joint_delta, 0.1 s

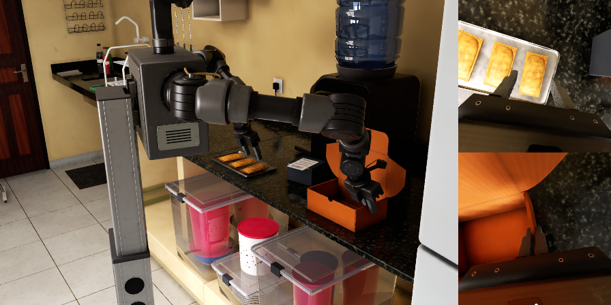R joints 85 31 -119 88 -36 -20 -55, 641 -228 64, 44 13 -89, 29 -96 0, 6. L joints 88 51 -123 123 -59 -41 -4, 450 367 76, 35 13 -93, 35 -94 0, 67. Torso joints 930. Camera -165 -1418 749, 26 91 -33, 96 -29 -3

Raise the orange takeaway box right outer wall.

R519504508526474493524495 L500501500501500499500500
